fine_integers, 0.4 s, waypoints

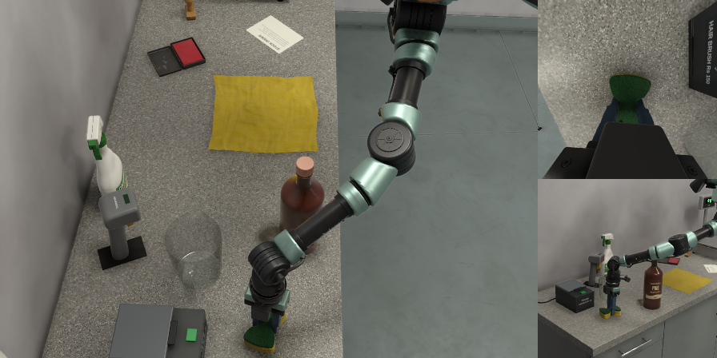R 613 -57 25, 5 0 -100, 14 -99 1, 30. Camera 1073 179 1217, -54 -27 -80, -45 89 0
61331,-5735,2531,31242,2233,786,2979

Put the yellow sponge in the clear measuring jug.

60329,-8679,8505,31192,2258,771,2666
